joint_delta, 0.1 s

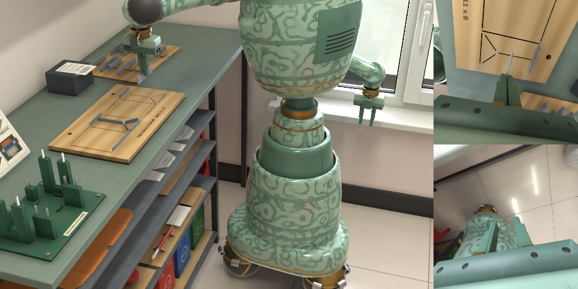R joints 34 -9 142 91 148 79 80, 3 -377 549, 1 1 -100, -87 -50 -1, 30. L joints 89 104 -103 133 101 -84 -2, 276 433 894, 3 -2 -100, 83 55 1, 1. Torso joints 313. Base. Camera -1242 1246 1652, 69 -50 -52, -59 -80 -2

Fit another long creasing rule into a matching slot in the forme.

R500500500500499499500500 L502613466520477526404499 B500500500
